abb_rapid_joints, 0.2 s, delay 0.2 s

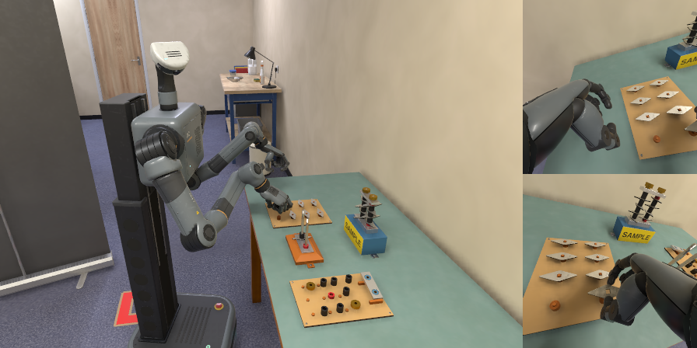R joints 23 19 -66 114 -6 -90 99, 443 74 54, 3 31 -95, 95 -30 -7, 11, tips 17 26 108, 25 63 109, 6 44 67, -13 41 59. L joints -12 -2 0 144 2 -95 29, 423 267 143, 9 -34 -94, -90 -43 7, 16, tips 17 -24 108, 26 -68 109, 6 -44 75, -13 -40 67. Torso joints 667. Base. Camera 478 -1142 754, -8 91 -40, 100 9 0
T_ROB_R: MoveAbsJ [23.0,18.5,-65.9,113.6,-6.0,-89.9,98.7], vmax, fine, tool0;
T_ROB_R: g_MoveTo 11.1;
T_ROB_R: Set_thumb [16.9,26.1,108.4];
T_ROB_R: Set_index [25.4,63.3,109.2];
T_ROB_R: Set_middle [5.6,44.0,67.4];
T_ROB_R: Set_ring [-13.3,40.8,59.4];
T_ROB_L: MoveAbsJ [-12.0,-1.6,0.5,144.0,2.2,-95.0,29.2], vmax, fine, tool0;
T_ROB_L: g_MoveTo 15.5;
T_ROB_L: Set_thumb [17.0,-24.2,107.9];
T_ROB_L: Set_index [25.9,-68.4,109.1];
T_ROB_L: Set_middle [5.6,-44.0,74.5];
T_ROB_L: Set_ring [-13.1,-40.0,66.6];
Set_torso [666.8];
Set_base [0.0,0.0,0.0];

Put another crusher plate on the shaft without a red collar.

T_ROB_R: MoveAbsJ [23.3,18.3,-65.5,114.0,-5.7,-90.6,98.4], vmax, fine, tool0;
T_ROB_R: g_MoveTo 0.0;
T_ROB_R: Set_thumb [17.9,35.0,104.5];
T_ROB_R: Set_index [24.4,54.4,105.1];
T_ROB_R: Set_middle [5.6,45.0,63.6];
T_ROB_R: Set_ring [-13.3,41.8,57.2];
T_ROB_L: g_MoveTo 15.4;
T_ROB_L: Set_thumb [17.0,-23.8,107.9];
T_ROB_L: Set_index [25.6,-69.1,109.3];
T_ROB_L: Set_middle [5.6,-44.0,74.6];
T_ROB_L: Set_ring [-13.2,-40.0,66.7];
